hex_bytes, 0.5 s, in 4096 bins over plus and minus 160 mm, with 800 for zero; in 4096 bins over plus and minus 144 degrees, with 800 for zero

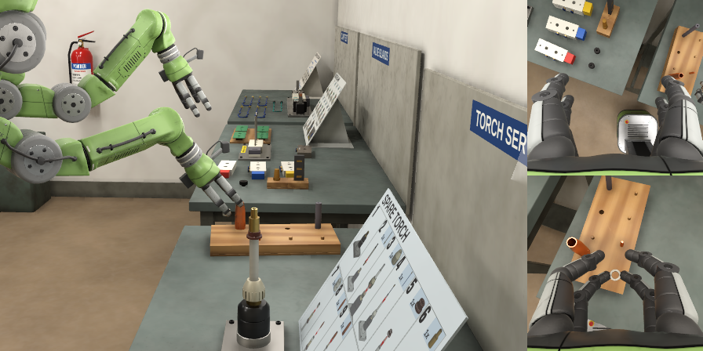R -78 460 1425, 57 80 21, 34 0 -94, 28, tips 18 -22 147, 18 22 147, -18 14 148, -18 -15 148. L -190 268 1748, 44 89 14, 30 0 -95, 126, tips 18 74 147, 18 -74 147, -18 -74 147, -18 74 147. Base. Camera 1363, 0 26 97, 100 -1 0

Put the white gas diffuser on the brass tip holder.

9F1CD34447507FF8EBC86800800800800800800800800800800800800800800800800800800000800800800800800800800800800800800800800800800
